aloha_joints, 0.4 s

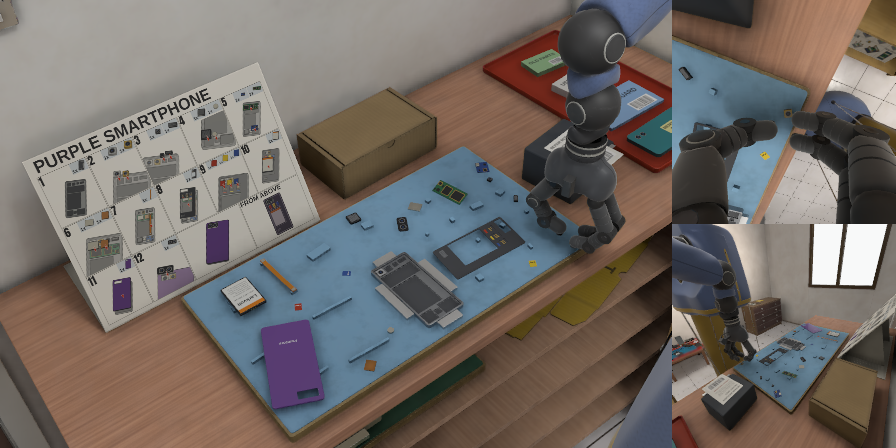R joints 102 50 -124 138 -67 -13 -17, 489 -254 43, 1 1 -100, -98 -17 -1, 15, tips 0 -19 159, 15 18 160, -15 18 160. Torso joints 704. Camera -45 645 1034, 58 -45 -68, -67 -74 -8
[1.782, 0.871, -2.161, 2.401, -1.165, -0.228, -0.302, 0.10, 0.000, -0.019, 0.159, 0.015, 0.018, 0.160, -0.015, 0.018, 0.160, 0.704]

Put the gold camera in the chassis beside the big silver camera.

[1.775, 0.878, -2.167, 2.403, -1.167, -0.236, -0.307, 0.10, 0.000, -0.019, 0.159, 0.015, 0.018, 0.160, -0.015, 0.018, 0.160, 0.704]
